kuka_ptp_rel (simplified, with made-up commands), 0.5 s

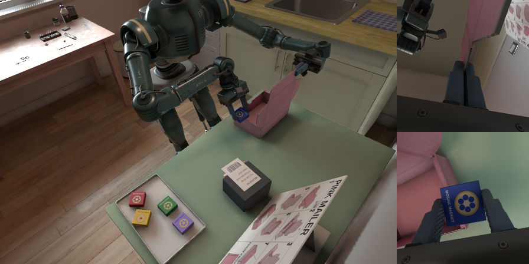R joints 72 34 -75 114 60 -90 87, 464 -80 115, 34 10 -93, -17 -97 -16, 48. L joints 51 36 -36 69 137 -77 104, 553 138 233, 0 -100 -1, 100 0 -2, 2. Torso joints 359. Base. Camera 915 -695 783, -53 46 -71, 70 71 -7

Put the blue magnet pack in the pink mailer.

R: PTP_REL {A1 0.86, A2 -13.18, A3 -3.98, A4 -7.13, A5 -4.97, A6 1.54, A7 -3.10}
R: GRIP(46.3)
L: PTP_REL {A1 0.01, A2 -0.02, A3 -0.03, A4 0.05, A5 -0.04, A6 0.06, A7 0.03}
L: GRIP(0.3)
